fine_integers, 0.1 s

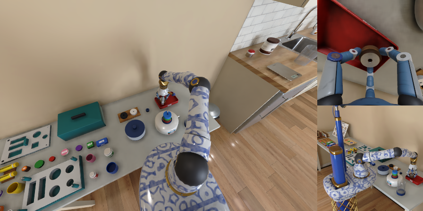R 634 -93 45, 0 1 -100, -21 98 1, 49, tips 0 -32 146, 27 16 146, -29 17 146. Base. Head -17 53. Camera 12 129 831, 58 -17 -80, -29 -96 0
63379,-9305,4521,-3252,31196,168,4904,0,-3200,14638,2744,1649,14619,-2898,1691,14621,0,0,0,-2918,9197

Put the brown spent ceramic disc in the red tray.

63352,-9311,2744,-3239,31176,145,3408,0,-2123,14341,1406,836,14144,-1489,897,14142,-8,13,0,-2914,9197
